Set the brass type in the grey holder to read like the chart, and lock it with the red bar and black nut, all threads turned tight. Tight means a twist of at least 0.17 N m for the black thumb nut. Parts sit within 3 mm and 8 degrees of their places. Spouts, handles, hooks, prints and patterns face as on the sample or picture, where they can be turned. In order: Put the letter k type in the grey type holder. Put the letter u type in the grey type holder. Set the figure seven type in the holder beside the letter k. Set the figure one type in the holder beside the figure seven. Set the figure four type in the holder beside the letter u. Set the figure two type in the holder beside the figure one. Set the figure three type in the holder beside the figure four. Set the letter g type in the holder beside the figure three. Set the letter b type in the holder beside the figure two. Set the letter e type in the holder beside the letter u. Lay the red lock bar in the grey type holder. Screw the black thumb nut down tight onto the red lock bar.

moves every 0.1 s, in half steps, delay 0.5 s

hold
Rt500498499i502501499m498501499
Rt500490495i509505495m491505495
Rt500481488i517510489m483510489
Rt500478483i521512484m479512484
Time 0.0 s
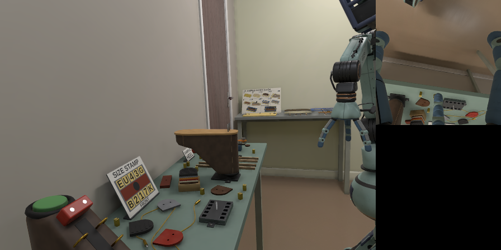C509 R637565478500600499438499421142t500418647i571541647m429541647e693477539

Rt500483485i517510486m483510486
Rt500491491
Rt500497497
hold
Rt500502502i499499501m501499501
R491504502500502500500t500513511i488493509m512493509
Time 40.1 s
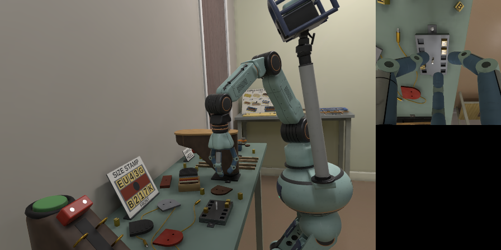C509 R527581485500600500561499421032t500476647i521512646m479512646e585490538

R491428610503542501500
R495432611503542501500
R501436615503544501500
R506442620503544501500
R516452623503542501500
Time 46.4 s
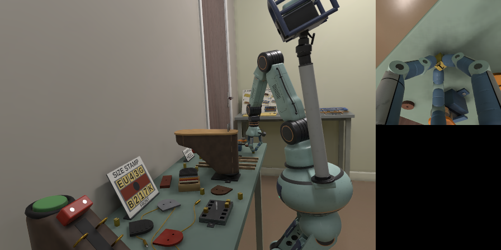C509 R594613650497600505400497504012t500488646i513507646m487508646e607483592

R429466420498498501500
R421462409498496501500
R421460401
R431460402498498501500i487495493m510493494
R446462408498498501500
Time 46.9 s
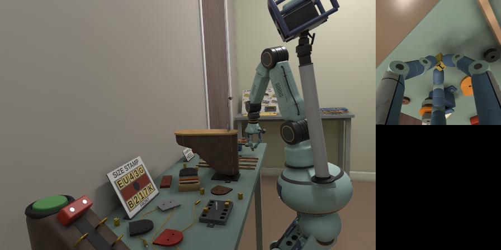C509 R590606640497600506400497503012t500488646i513507646m487508646e609480581

R467464403498498501500
R493462391
R510460379499498503500
R515462376
R515468374498498501500
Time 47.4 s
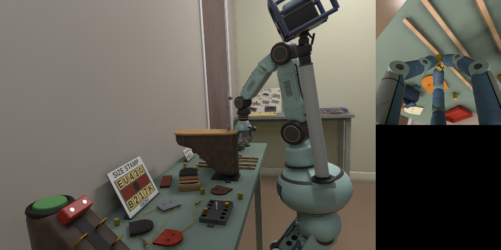C509 R571596616498600506400498501012t500489646i513507646m487508646e617477564

R512472372497496499500
R507480370
R502492367496498499500
R497506369496496499500
R488516368
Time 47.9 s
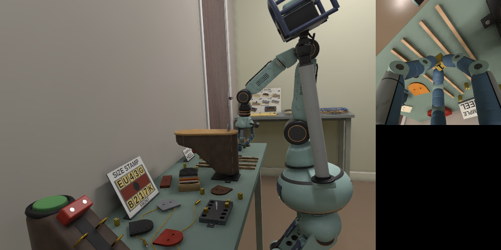C509 R569586586497600507400497500012t500488646i513508646m487507646e640477557

R474524372497496499500
R457528375498494501500
R444530381496494501500
R438532383496494499500
R437532388497494499500
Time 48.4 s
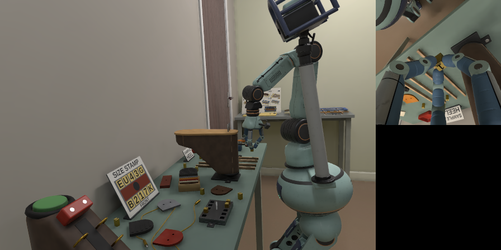C509 R571582551497600506400497497012t500488646i513508646m487507646e643478576

R435532388498494501500
R435532386498494501500t500508496i486496493
R435532386498494501500
R435532388496494501500
R434532389496494501500
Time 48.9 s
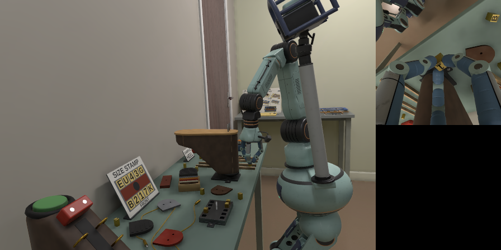C509 R560589518497600506400497492012t500488646i513508646m487507646e613477563

R437532394498494501500
R445530406499494503500
R454524433
R459520463498498501500
R465520488498498501500i487494493m512494494
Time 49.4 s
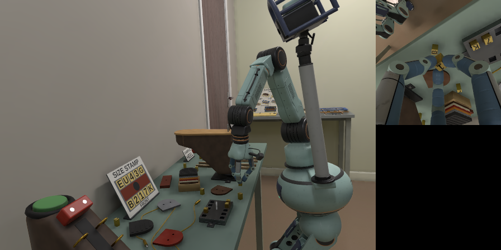C509 R543597488497600506401498487012t500489646i512508646m487507646e591487539

R476522503t500506497i489495494m510495495
R487518506t500505498i491497495m508496496
R495510504
hold
hold
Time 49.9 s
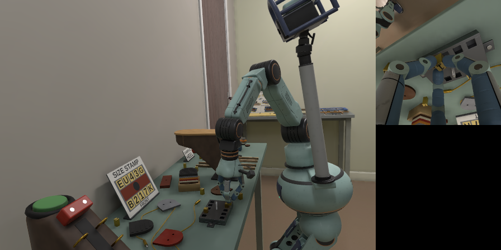C509 R529604467497600505401498483012t500489646i512508646m486507646e579500523

R501500502500502500500
R503500501500512500500
R506502498499522498500
R506504498499516498500
R502504499
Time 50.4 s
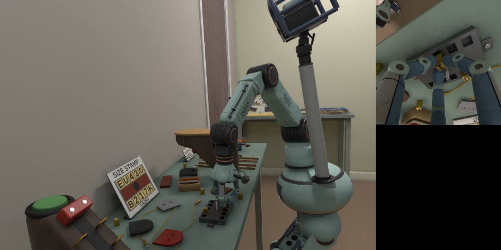C509 R525607467496600505402497483012t500488646i513508646m487508646e577503522

R500504500
R500506500
R500508500
R500510500
R500510500
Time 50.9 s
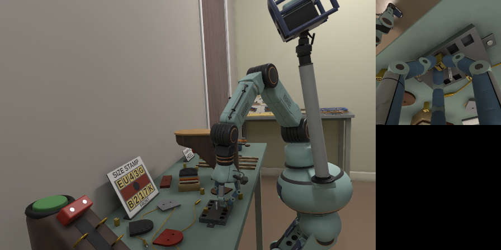C509 R526608467498600505400498494012t500488646i513508646m486508646e576503522

R500510500
hold
hold
hold
Rt500503499i495498498m504498498
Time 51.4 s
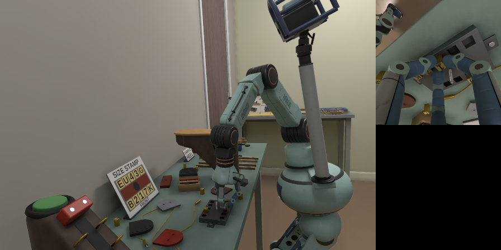C509 R526610467498600505400498494012t500488646i513508646m486508646e576503521

R500498500t500501500i499500500m501500500
Rt500498500i502501500m498501500
R500496500t500496500i503502500m497502500
R500484500t500488500i508504500m492504500
R501466502500502500500m493504500
R499436509t500493500i504502501m497502501
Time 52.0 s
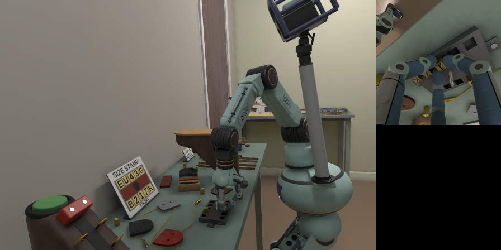C509 R526611467498600505400498494013t500488646i513509646m486508646e576504521

R497408518500504500500i501500500
R495392537500510500500
R493392557500514500500
R492398576501520502500
R493408586501524502500
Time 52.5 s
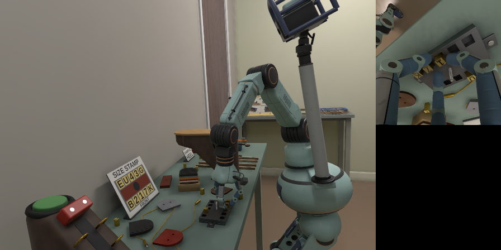C509 R526607467498600505400498494030t500478647i520512646m479512646e577502522

R492414595500526500500
R489420598500528500500
R488424602501530502500
R490428602501532502500
R489430606501532502500
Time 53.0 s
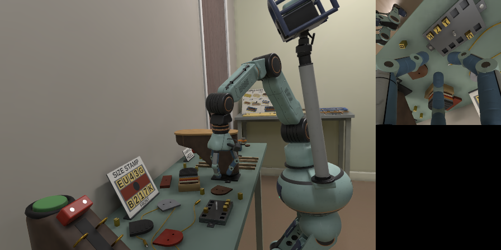C509 R525580479497600504400497505032t500476647i520512646m479512647e585491535

R488436609502530499500
R488444615502530499500
R489454617501530502500
R487464619501530502500
R488474623503530501500
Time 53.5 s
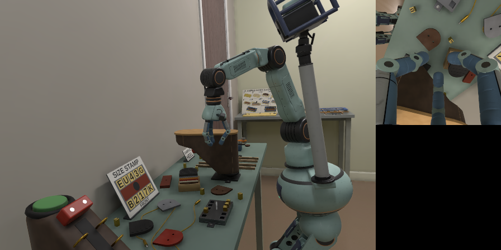C509 R523558506497600504405496531032t500476647i520512646m479512647e595482552

R487488624503530501500
R486498628501532502500
R487512626501530502500
R488522623503530501500
R488534621503530501500
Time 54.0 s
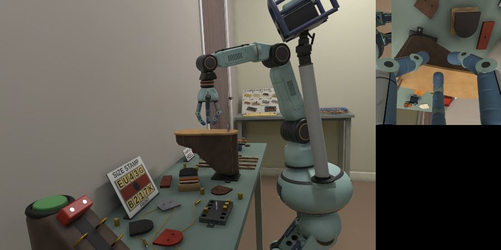C509 R520544538497600503418495557032t500476647i520512646m479512647e604479562

R488544621501530502500
R489554617501530502500
R490564614501532502500
R491572610503532501500
R491576604503530501500
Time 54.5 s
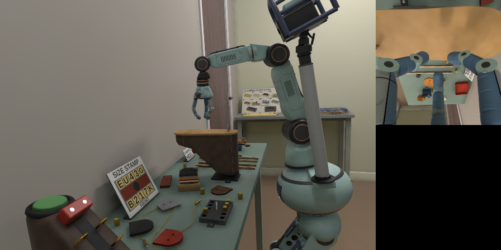C509 R517544571497600504437495578032t500476647i520512646m479512647e605479566

R491580604501528502500
R490580602501528502500
R491586597501526502500
R492592588501520502500
R493602578503516501500
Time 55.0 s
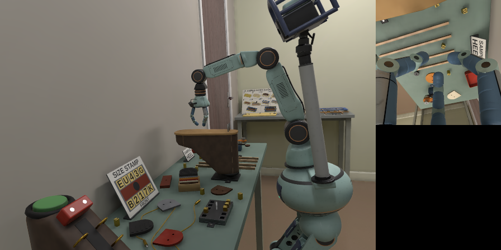C509 R514559602497600504462495593032t500476647i520512646m479512647e596482572

R492606568503512501500
R492602549
R494592529501502502500
R497566511
R499540504
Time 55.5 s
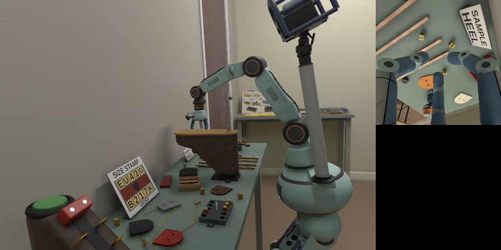C509 R511581629497600504486496599032t500476647i520512646m479512647e584490585

R500520500
hold
hold
hold
R499516503500496500500t500505500i497498501m505497500
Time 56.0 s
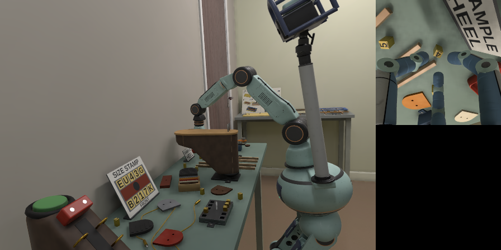C509 R510605641497600504492495600032t500476647i520512646m479512647e574500595

R497532505500490500500
R497530505t500505500i496497500m505497500
R499516503t500505500i495497500m506497500
Rt500505500i495497500m505497500
Rt500505500i495497500m506497500
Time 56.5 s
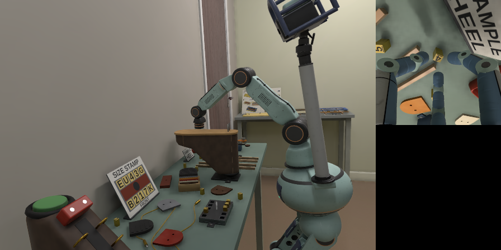C509 R509608641496600505492495600032t500476647i520512646m479512647e573501595

Rt500501499i495497499m504498499
R500496500t500502499i497498498m504497498
R500484500t500506497i493496496m508495495
R499462498500498500500t500511495i488494493m512493492
R500430492500494500500t500511495i487493493m513492492
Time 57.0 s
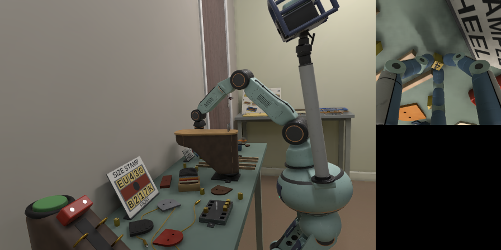C509 R509613642496600505488495599016t500484647i514508647m487508648e571504597

R498400482499490498500
R499386465499484498500t500509496i489494494m510494494
R501386449499476498500t500510496i488494494m512493494
R500390435499468498500t500510495i487493493m512493493
R499398423499460496500
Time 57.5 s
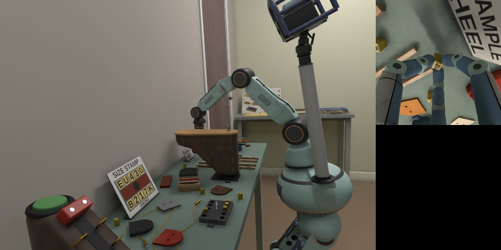C509 R509607641496600505486495599012t500485646i513507647m489506647e572502596

R498408413499454496500
R498414408499452496500
R499414404499450496500
R498416402499448496500
R497420398497448499500
